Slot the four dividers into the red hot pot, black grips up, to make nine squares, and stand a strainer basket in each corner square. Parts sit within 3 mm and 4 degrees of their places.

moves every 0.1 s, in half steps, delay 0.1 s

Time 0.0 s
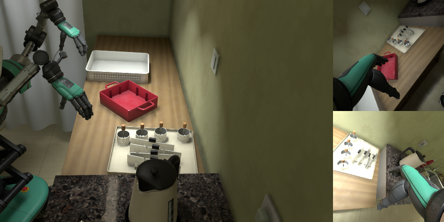C535 R430662478501600500596500471096t515488623i521606624m504606625r487607622l472604602e353661439 L400655588499600500404499529096t515512623i521394624m504394625r487393622l472396602e336662645

hold
Lm500502500
Li498500500m500519499r500511501l500502501
Li496500500m500544485r500542494l502524507
Li495500500m502556462r502564467l506554496
Lm502542456r503552448l507562468
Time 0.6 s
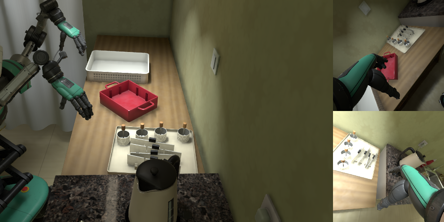C535 R430662478501600500596499471096t515488623i521606624m504606625r487607622l472604602e353661439 L400655588499600500404499529087t515512623i518395624m504426618r487421620l473410608e336662645

Li498500500m502519468r502525453l504539454
Lr501504475l502512462
Lm500501493
Li500501500m500500495r500499497
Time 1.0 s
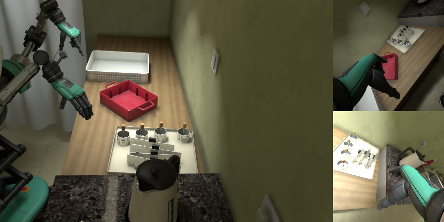C535 R430662478501600500596499471096t515488623i521606624m504606625r487607622l472604602e353661439 L400655588499600500404499529072t515512623i516395624m506457579r490460568l478461563e336662645

R492500493 L506504494t500494501i499506501l500500498
R482500484 L516514484t500489501i499511501
R465498465e474502458 L533526469t500488501i500514501
R449500451e457500439 L549538455500498500500t500487500i500514500
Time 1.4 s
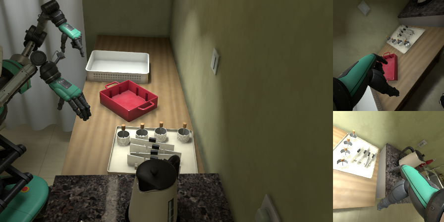C535 R428662476501600500596499471096t515488623i521606624m504606625r487607622l472604602e352662437 L402657586499600500404499529059t515504624i515404625m506456574r490460566l478461560e337661644

R434500438e441492430 L558546445t500487500i500513500
R428500432e435496430 L564552439501498498500t500487500i500512500
R426498431e435506434 L567554436t500488500i500506500
R426498431 L567554436499496497500t500495500i500505500
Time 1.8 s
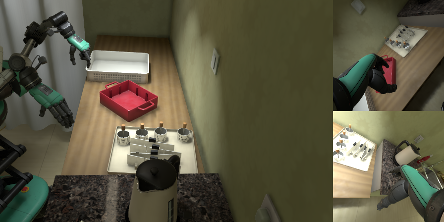C535 R414662463501600500596499470096t515488623i521606624m504606625r487607622l472604602e340661423 L415667575499600501404498528036t515489624i515420625m506456574r490460566l478461560e340655640

R426500429e430510445 L569556438t500497500i500503500
R426500429e422508449 L569554438t500498500
R430498433e428512457 L569554437499498497500i500504500
R432500438e436520464 L567554436499496497500t501486498i502515498m500500498r500500498l501500498
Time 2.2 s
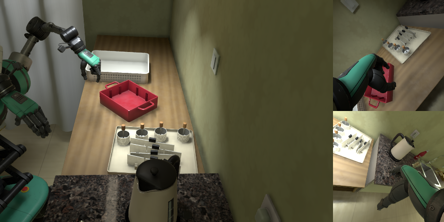C535 R398662449501600500596499471096t515488623i521606624m504606625r487607622l472604602e325664411 L429678562499600500404498526029t515484624i515423625m506456574r490460566l478461560e347645632

R445500448e449516475 L569556437499496497500t500497500i500503500m501500500r500501500l501500500
R461500464 L569554437t500501500i500497500m500500501e570496447
R479498480499500502500 L566552440499498497500r500500501e581520457
L562550445i499495500e578530462
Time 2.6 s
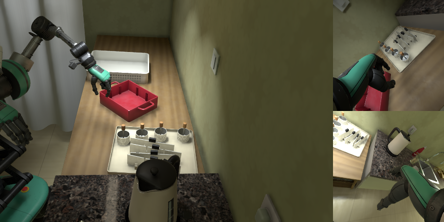C535 R388662439501600500596499471096t515488623i521606624m504606625r487607622l472604602e313668405 L443690548499600501403499524023t515480624i516427625m506457574r490460566l479461560e360640619

L550540456499498497500e559526467
L536526468499498497500e544524476
L521514480e527518488
L512508489
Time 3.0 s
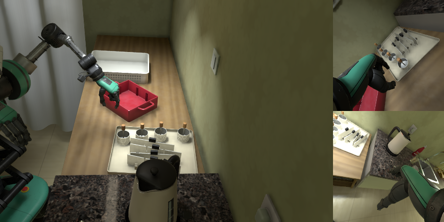C535 R388662439500600500596500470096t515488623i521606624m504606625r487607622l472604602e313668405 L452698540500600501403499523027t515482624i515424625m506456575r490460566l479461560e373645612

L504504495
hold
L500500500
hold
hold
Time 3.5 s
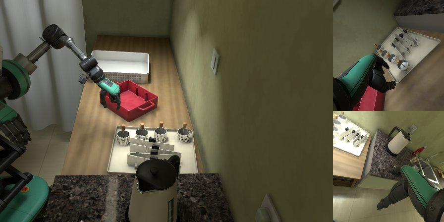C535 R388662439500600500596500470096t515488623i521606624m504606625r487607622l472604602e313668405 L453699539500600500403500523027t515482624i515424625m506456575r490460566l479461560e375646611

B501499500
B504498500
B509495500
B514492500
B518489500
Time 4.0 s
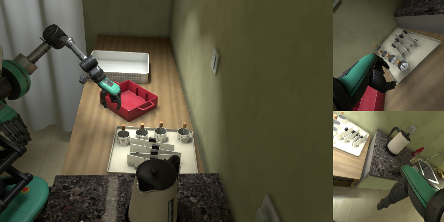C535 R388662438501600500596499470096t515488623i521606624m504606625r487607622l472604602e314668403 L454698538500600500403500523027t515482624i515424625m506456575r490460566l479461560e376646609

B522487500
B526485500
B529484500
B532482500
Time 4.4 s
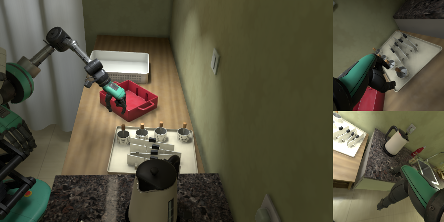C535 R396662430500600500596500470096t515488623i521606624m504606625r487607622l472604602e321668396 L461699530500600500403500523027t515482624i515424625m506456575r490460566l479461560e383646602

B534480500
B536479500
B537479500
B539478500
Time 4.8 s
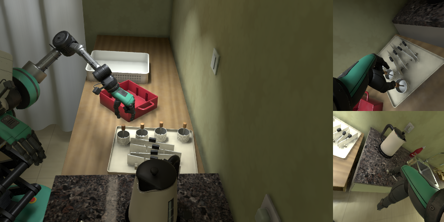C535 R407662418500600500596500470096t515488623i521606624m504606625r487607622l472604602e332668384 L473699518500600500403500523027t515482624i515424625m506456575r490460566l479461560e394646590

B539478500
B538478500
B537478500
B536479500
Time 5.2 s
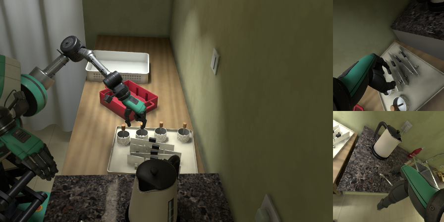C535 R420662404500600500596500470096t515488623i521606624m504606625r487607622l472604602e345668370 L486699505500600500403500523027t515482624i515424625m506456575r490460566l479461560e407646576

B534480500
B532482500
B529484500
R497498501 B525486500
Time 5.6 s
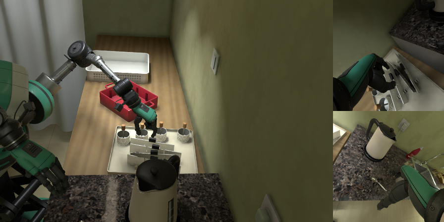C535 R431662392500600500596500470096t515488623i521606624m504606625r487607622l472604602e356668358 L497699492500600500403500523027t515482624i515424625m506456575r490460566l479461560e418646564

B521487500
B517490500
B513492499
B509495499
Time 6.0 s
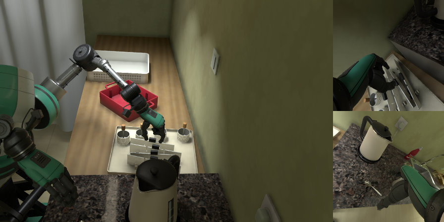C535 R439662384500600500596500470096t515488623i521606624m504606625r487607622l472604602e364668350 L504699484500600500403500523027t515482624i515424625m506456575r490460566l479461560e426646556

hold
hold
hold
hold
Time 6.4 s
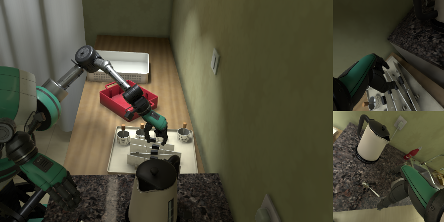C535 R440662382500600500595500470096t515488623i521606624m504606625r487607622l472604602e365668348 L506699482500600500403500523027t515482624i515424625m506456575r490460566l479461560e428646554

hold
hold
hold
hold
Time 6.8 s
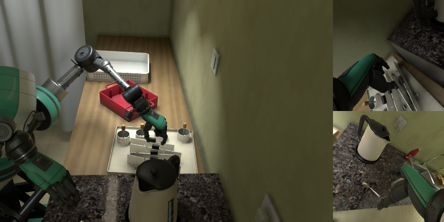C535 R440662382500600500595500470096t515488623i521606624m504606625r487607622l472604602e365668348 L506699482500600500403500523027t515482624i515424625m506456575r490460566l479461560e428646554

L497510503
L496524507
L496538507
L496542507
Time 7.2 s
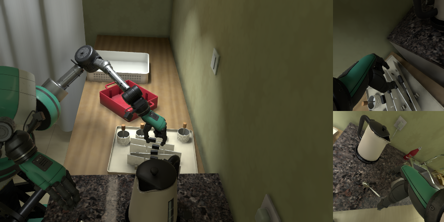C535 R440662382500600500595500470096t515488623i521606624m504606625r487607622l472604602e365668348 L505701483500600500403500523027t515482624i515424625m506456575r490460566l479461560e428647555

L497536503
L497524501
L497514501
L499510502
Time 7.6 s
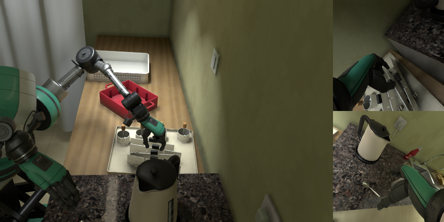C535 R440662382500600500595500470096t515488623i521606624m504606625r487607622l472604602e365668348 L505708484500600500403500523027t515482624i515424625m506456575r490460566l479461560e428648556

hold
L500500500
hold
hold
hold
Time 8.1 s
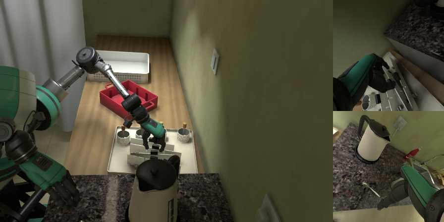C535 R440662382500600500595500470096t515488623i521606624m504606625r487607622l472604602e365668348 L505710484500600500403500523027t515482624i515424625m506456575r490460566l479461560e428649556

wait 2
L501512498500498500500
L503526497
L503538497
L503542497498498499500
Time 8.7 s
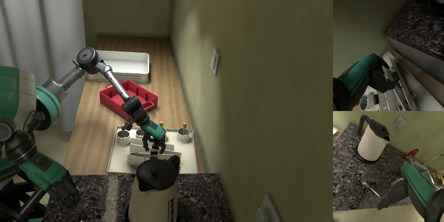C535 R440662382500600500595500470096t515488623i521606624m504606625r487607622l472604602e365668348 L505713483500600500402500522027t515482624i515424625m506456575r490460566l479461560e429649556

L503536499
L500528500t500497500i500502500e509516503
L498518499t500494500i500504500e509516505
L500514500i500504500
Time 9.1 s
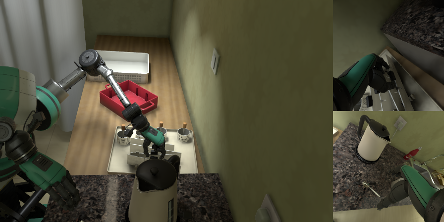C535 R440662382500600500595500470096t515488623i521606624m504606625r487607622l472604602e365668348 L506720483500600500402500521025t515481624i515425625m506457575r490460566l479461560e431651555

L500506500i500504500
Lt500497500i500504500
Lt500497500i500504500
Lt500497500i500504500
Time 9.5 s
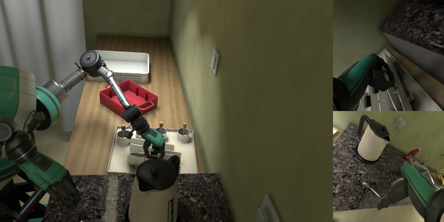C535 R440662382500600500595500470096t515488623i521606624m504606625r487607622l472604602e365668348 L506722483500600499402500521018t515476624i515429625m506457575r490460566l479461560e432652555

Lt500496500i500504500
Lt500493499i501507499m500500499l500500499
L500498500t502477493i503523493m500500497r500500497l500500498
L500486500t504462483i506537483l500500497
L500468500t505459480i507540480m500500497r500500497
L498442499t505458480i508541479m500500497r500500497l501499497
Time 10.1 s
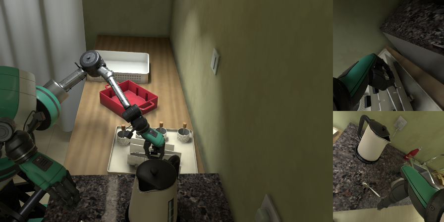C535 R440662382500600500595500470096t515488623i521606624m504606625r487607622l472604602e365668348 L506721483500600500402500521013t516472624i515432625m506457572r490460564l479461558e432652555

L497424501i507541479m500500497r500500497
L496406507t505460480m500500497r500500497l501499498
L493400515m500500497r500500497l500500498
L482414541
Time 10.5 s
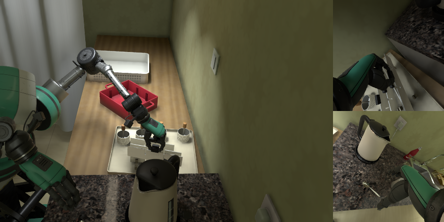C535 R440662382500600500595500470096t515488623i521606624m504606625r487607622l472604602e365668348 L506706483500600499402501521013t516471624i515432625m506456569r490460561l479460555e429649556

L471436568501502503500t504460480m500500497r500499497l500500498
L464462591501506503500
L462482601500510500500i507542478m500500497l500499498
L459496604500514500500
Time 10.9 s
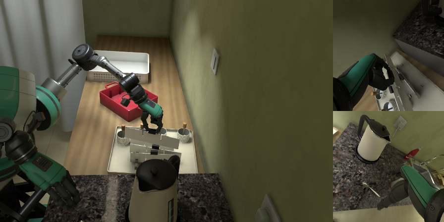C535 R440662382500600500595500470096t515488623i521606624m504606625r487607622l472604602e365668348 L501692496500600500403500523012t515471624i515431625m506456565r490459558l479460553e421650567

L459500604502516501500m500499498r500499499
L458500602502518501500
L458502602502518501500
L458502602501518503500m500499500r499499499l500499499
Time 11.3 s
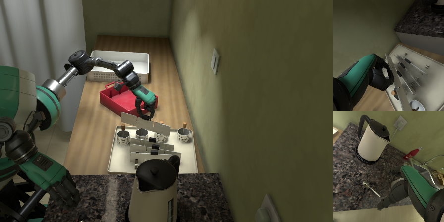C535 R440662382500600500595500470096t515488623i521606624m504606625r487607622l472604602e365668348 L492691517501600499406501534013t515471624i516431625m506456563r490459557l478459551e411667583

L459502604501518503500
L459502604502516501500
L458502602502516501500
L458500602503518503500e485572499
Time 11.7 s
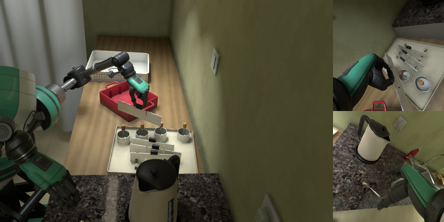C535 R440662382500600500595500470096t515488623i521606624m504606625r487607622l472604602e365668348 L485692536500600499410501544013t515471624i516431625m506455563r490458556l478458551e406692590

L459500604503518503500e486554498
L459500604502518501500e489542496
L457500604502516501500
L457500604502516501500t506460480r500499500
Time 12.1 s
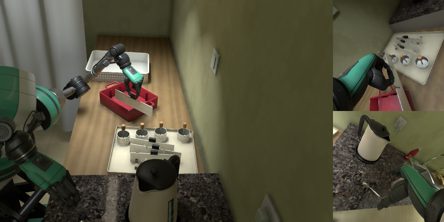C535 R440662382500600500595500470096t515488623i521606624m504606625r487607622l472604602e365668348 L476692560500600499417501556013t515471624i516431625m506455563r490458556l478458551e403705589

L458502602501516503500e484502505
L460502603501514503500e475488511
L460504601504510501500e466482514
L462512595504506501500e462484513
